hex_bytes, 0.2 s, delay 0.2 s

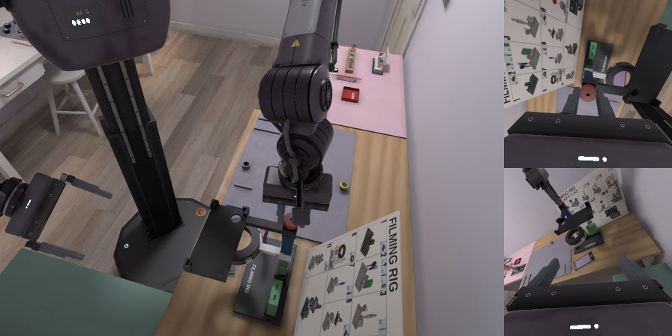R -290 542 324, 86 50 -7, -30 39 -87, 110. L 91 528 334, 3 100 1, -98 3 18, 30. Base. Camera 833, 2 75 66, 100 -3 0

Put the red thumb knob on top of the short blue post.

8008008008008008000008037F88018127EDD79D91800800800
